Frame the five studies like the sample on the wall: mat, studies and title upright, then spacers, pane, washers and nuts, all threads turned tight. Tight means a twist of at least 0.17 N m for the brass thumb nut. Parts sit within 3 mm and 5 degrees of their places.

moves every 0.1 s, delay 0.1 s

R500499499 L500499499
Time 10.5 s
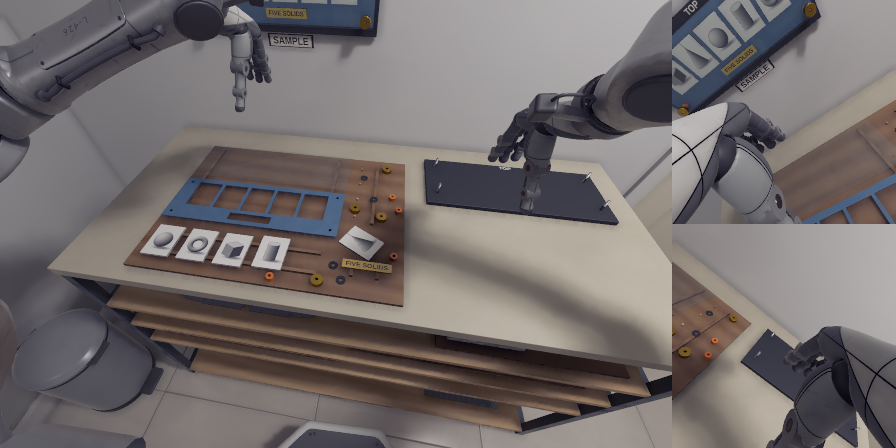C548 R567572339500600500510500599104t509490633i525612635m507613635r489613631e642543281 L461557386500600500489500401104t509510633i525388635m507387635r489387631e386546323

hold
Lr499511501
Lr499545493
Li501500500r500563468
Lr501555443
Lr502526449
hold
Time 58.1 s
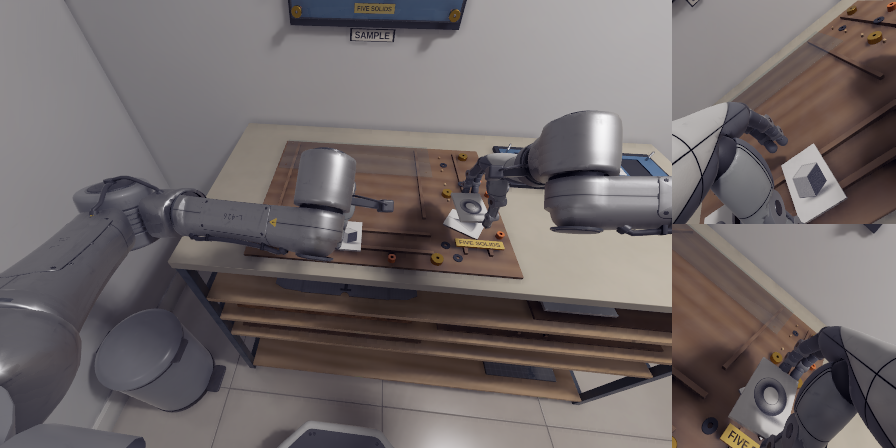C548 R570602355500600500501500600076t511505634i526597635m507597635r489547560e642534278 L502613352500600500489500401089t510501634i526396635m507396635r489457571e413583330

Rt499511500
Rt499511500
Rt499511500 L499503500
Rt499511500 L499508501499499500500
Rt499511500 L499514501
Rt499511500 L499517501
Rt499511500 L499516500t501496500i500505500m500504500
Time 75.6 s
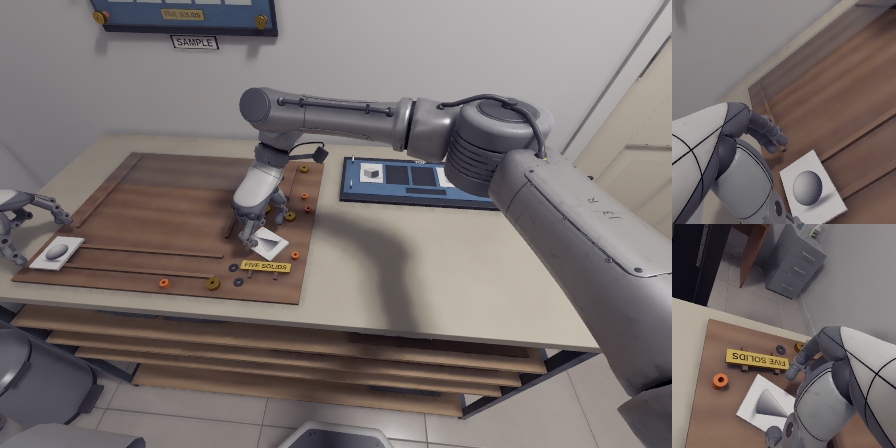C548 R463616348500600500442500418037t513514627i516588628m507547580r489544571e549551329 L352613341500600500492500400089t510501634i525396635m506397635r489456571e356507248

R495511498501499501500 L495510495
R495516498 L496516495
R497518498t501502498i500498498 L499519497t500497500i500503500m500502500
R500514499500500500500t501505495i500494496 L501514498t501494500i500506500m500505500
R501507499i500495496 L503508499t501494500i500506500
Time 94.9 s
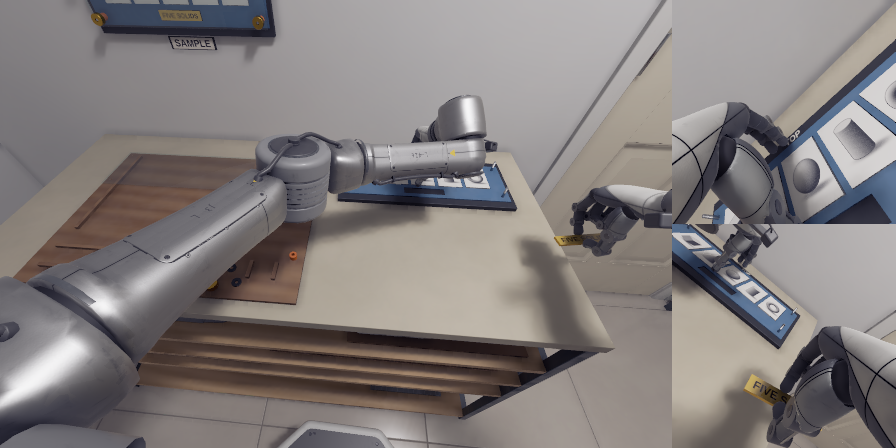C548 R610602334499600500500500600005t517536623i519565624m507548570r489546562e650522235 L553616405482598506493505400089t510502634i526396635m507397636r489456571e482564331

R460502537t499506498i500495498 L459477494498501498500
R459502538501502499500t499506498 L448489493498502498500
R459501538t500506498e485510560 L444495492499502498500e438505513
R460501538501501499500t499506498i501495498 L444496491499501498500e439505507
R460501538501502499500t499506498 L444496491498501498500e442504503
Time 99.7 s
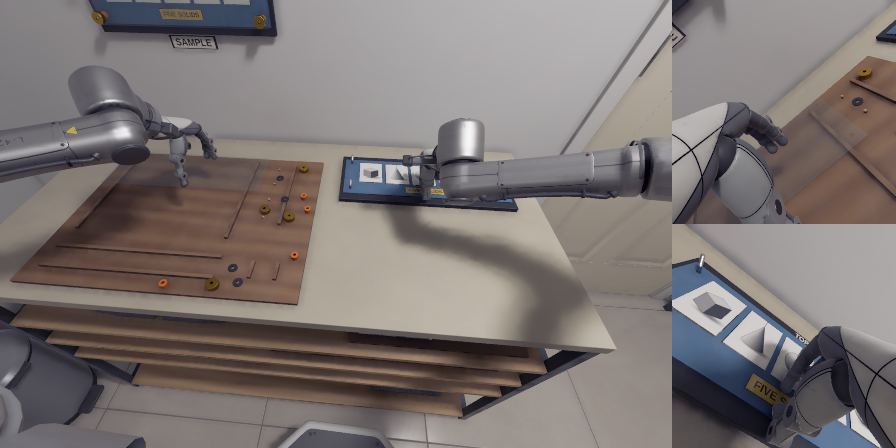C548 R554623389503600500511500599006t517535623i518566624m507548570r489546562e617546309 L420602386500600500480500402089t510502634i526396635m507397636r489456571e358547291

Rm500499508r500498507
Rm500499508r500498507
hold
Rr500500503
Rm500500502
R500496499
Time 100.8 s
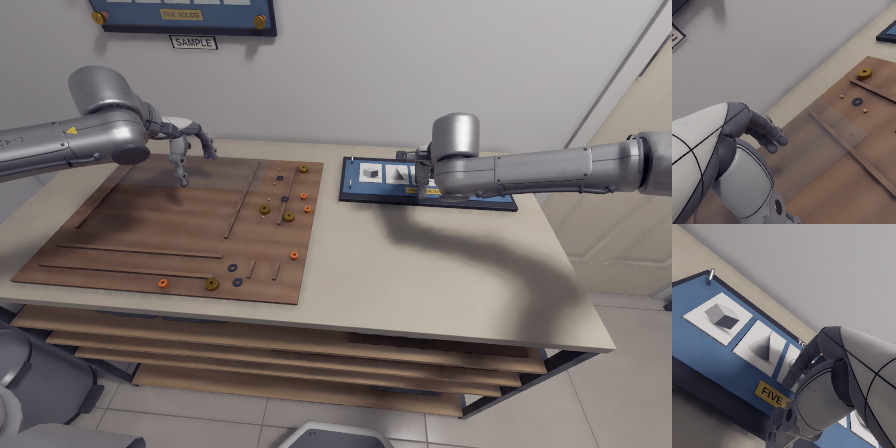C548 R548620387502600500510500599012t516530623i518571624m507546580r489544571e615545311 L419602386500600500480500402089t510502634i526396635m507397636r489456571e358547291

R486508495
R497506497
R502502498
R504500499
R504499499
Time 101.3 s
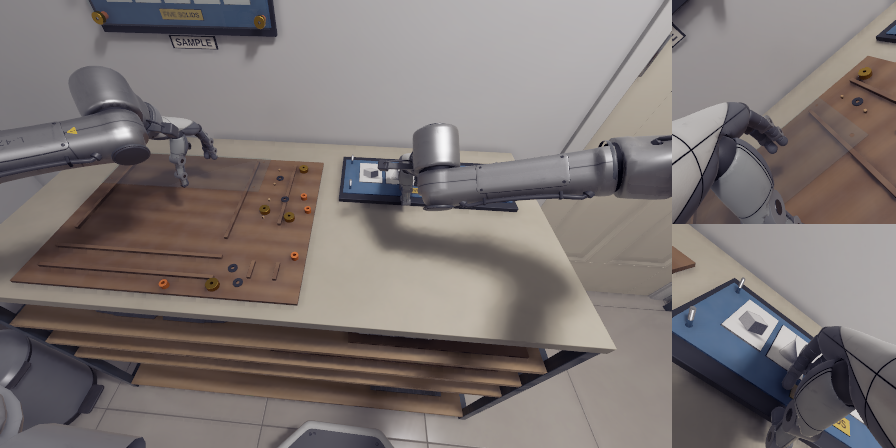C548 R541623385500600500509500600012t516530623i518571624m507546580r489544571e612547313 L420602386500600500480500402089t510502634i526396635m507397636r489456571e358547291

R504499499
R504496499
R505490500
R514488503
R529492507
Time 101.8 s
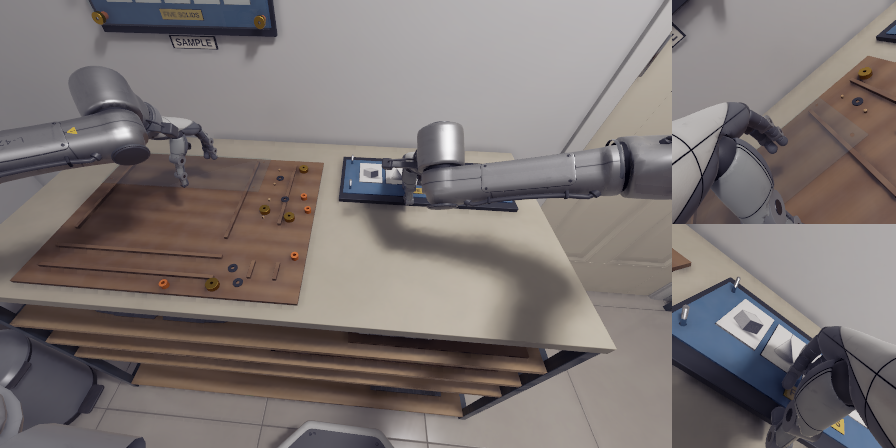C548 R543621385500600500509500600012t516530623i518571624m507546580r489544571e613546312 L420602386500600500480500402089t510502634i526396635m507397636r489456571e358547291

R534496508
R528497507e510495492
R516498503
L500499499
hold
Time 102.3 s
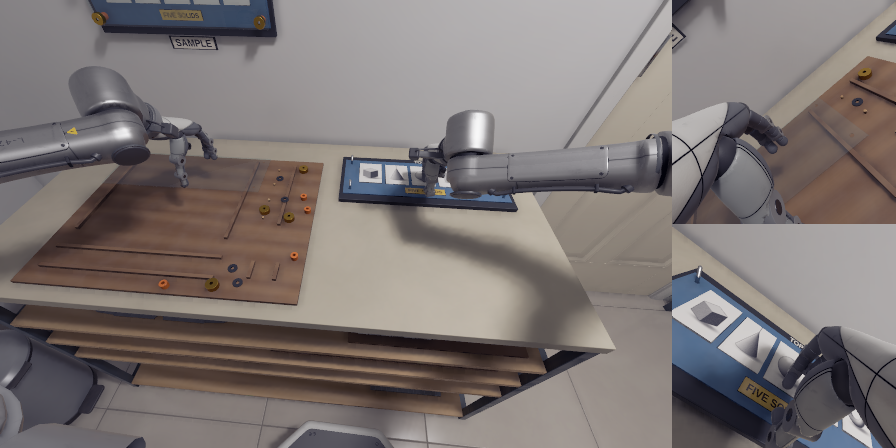C548 R555619389500600500509500600012t516530623i518571624m507546580r489544571e619544307 L419602386500600500480500402089t510502634i526396635m507397636r489456571e358547291

R501499500
hold
hold
hold
R493500497
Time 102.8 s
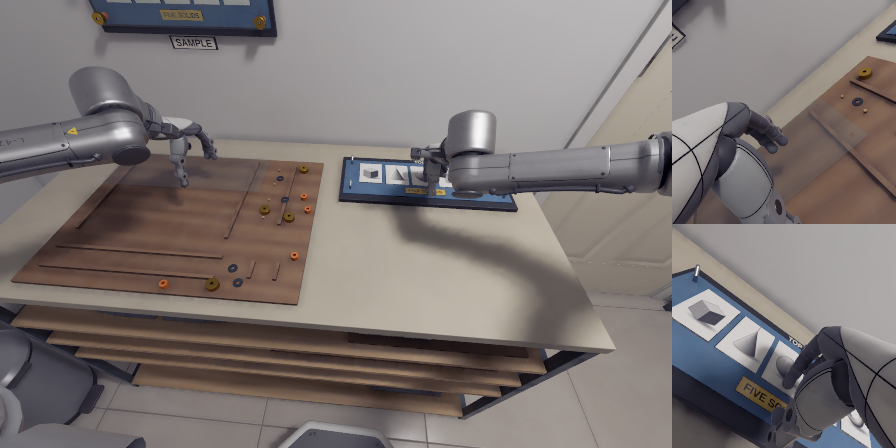C548 R556619389500600500509500600012t516530623i518571624m507546580r489544571e620544307 L420602386500600500480500402089t510502634i526396635m507397636r489456571e358547291

R485501495
R473502492501499500500
R465502490
R470505491e483507513
R482508494e487505510
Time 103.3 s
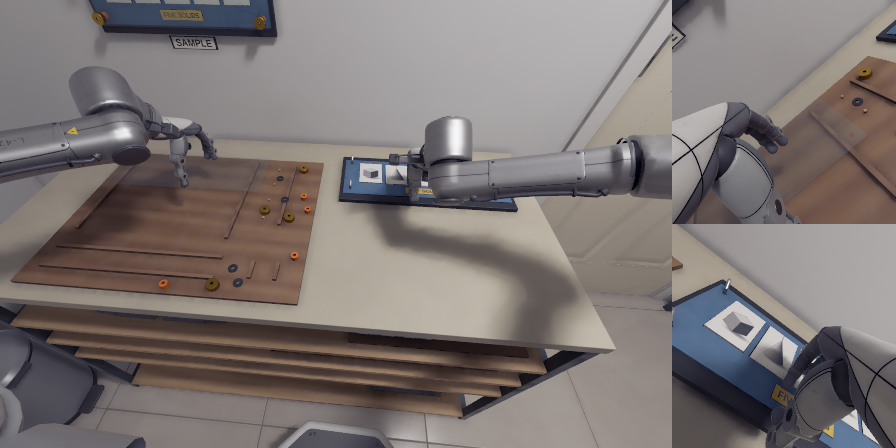C548 R544620386500600501508499600012t516530623i518571624m507546580r489544571e615546311 L420602386500600500480500402089t510502634i526396635m507397636r489456571e358547291

R494507497
R501503499
R504501499
R504500499
R503499498
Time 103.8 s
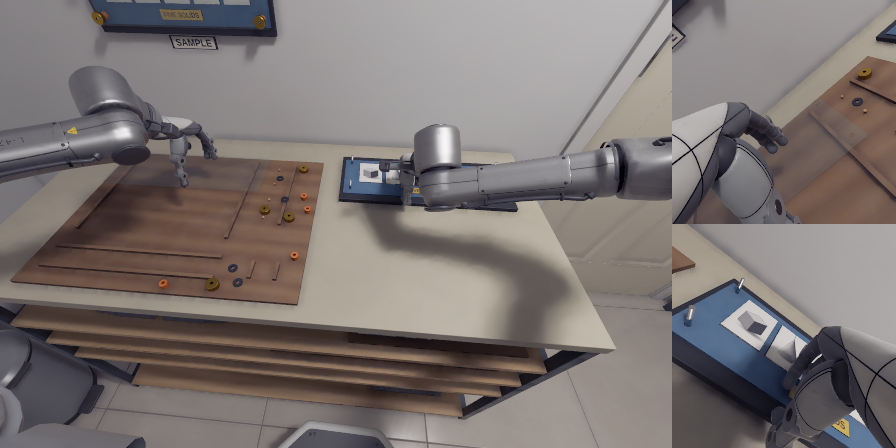C548 R541623385500600501509499600012t516530623i518571624m507546580r489544571e612547313 L420602386500600500480500402089t510502634i526396635m507397636r489456571e358547291

R503498499
R504493500
R508489501
R521490504
R534493508
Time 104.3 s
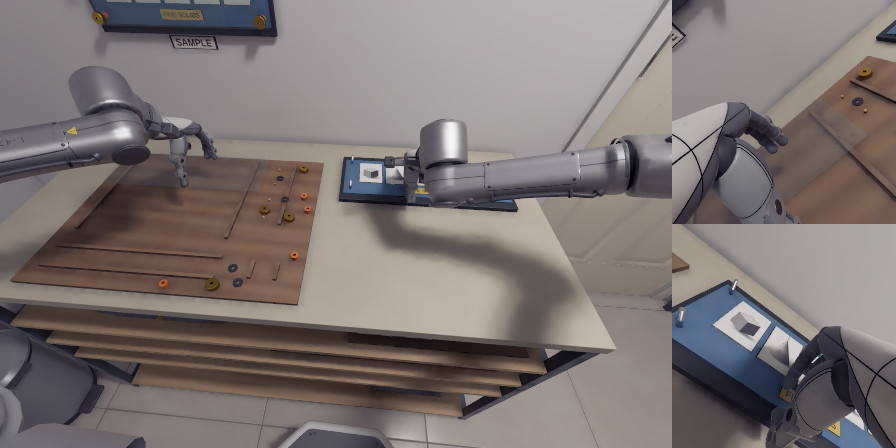C548 R544620386500600501508499600012t516530623i518571624m507546580r489544571e614546312 L420602386500600500480500402089t510502634i526396635m507397636r489456571e358547291

R532496508
R522498505
R511499502
hold
hold
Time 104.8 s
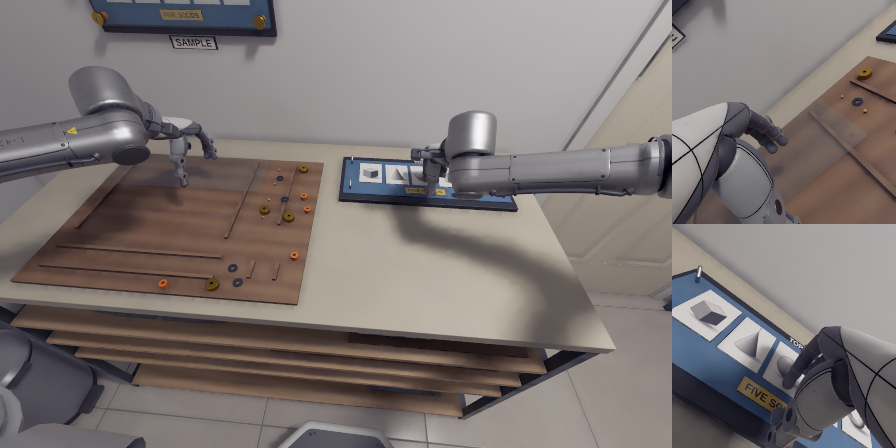C548 R556619389500600500508500600012t516530623i518571624m507546580r489544571e620544307 L420602386500600500480500402089t510502634i526396635m507397636r489456571e358547291

hold
R494500497e496498504
R485501495
R472501492
R464502490499500500500
R470505492
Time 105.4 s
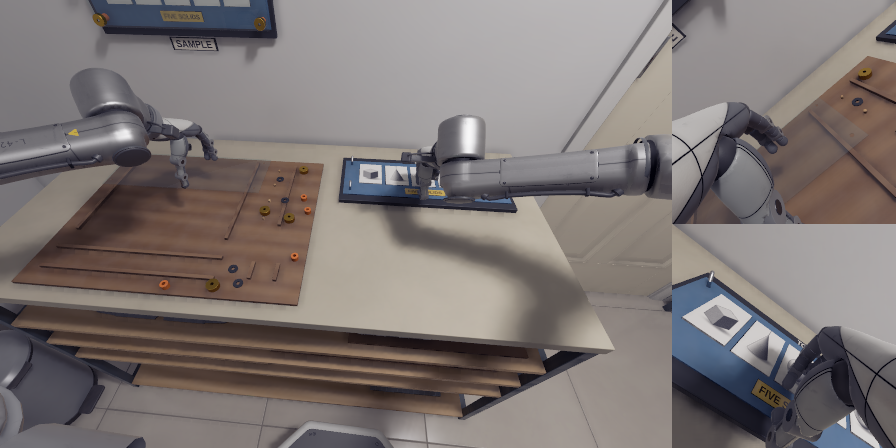C548 R549620387500600501509499600012t516530623i518571624m507546580r489544571e617545310 L419603386500600500480500402089t510502634i526396635m507397636r489456571e358548291

R483508494
R495507497
R501504498
R504501499
R504499499e501498499
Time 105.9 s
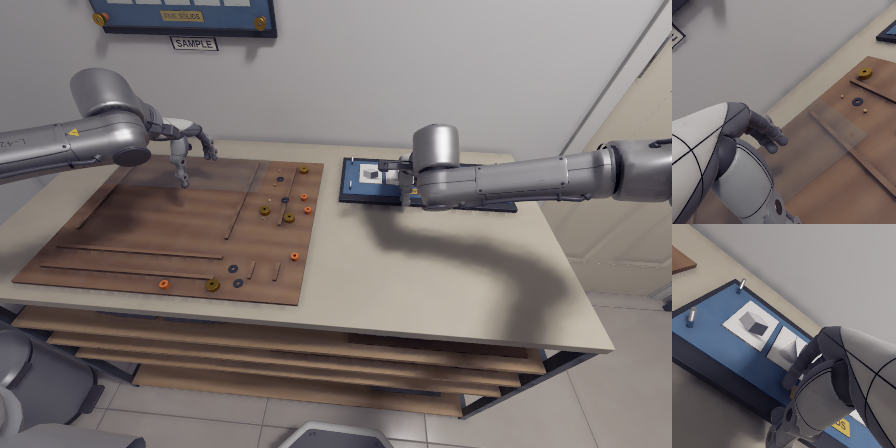C548 R541623385500600500509500600012t516530623i518571624m507546580r489544571e612549313 L420603386500600500480500402089t510502634i526396635m507397636r489456571e358548291

R503499499e500498501
R503498499e500498501
R504492499
R508489500
R521490505
